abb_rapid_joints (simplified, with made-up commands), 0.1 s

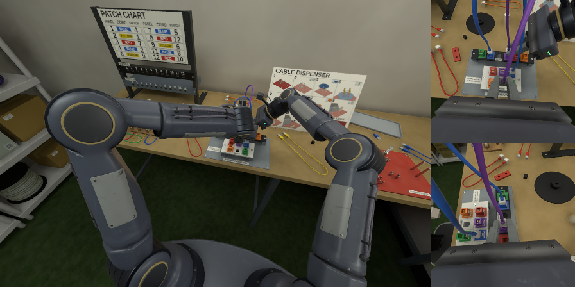R joints -2 60 20 45 3 72 -79, 647 1 88, 0 65 -76, 100 -1 0, 16. L joints -20 27 20 101 -65 50 71, 527 25 146, 62 -1 -78, -2 -100 0, 16. Torso joints 440. Base. Camera 51 18 594, 66 15 -73, 22 -97 0
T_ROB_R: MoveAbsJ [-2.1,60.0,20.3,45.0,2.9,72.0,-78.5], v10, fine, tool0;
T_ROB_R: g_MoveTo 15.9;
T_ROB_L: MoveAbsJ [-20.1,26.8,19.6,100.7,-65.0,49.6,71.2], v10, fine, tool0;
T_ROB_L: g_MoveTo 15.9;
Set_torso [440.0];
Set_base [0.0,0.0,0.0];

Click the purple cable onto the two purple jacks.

T_ROB_R: MoveAbsJ [-2.1,60.0,20.1,45.2,2.8,71.7,-78.4], v10, fine, tool0;
T_ROB_R: g_MoveTo 0.0;
T_ROB_L: g_MoveTo 0.0;
Set_base [-0.1,-0.1,0.0];
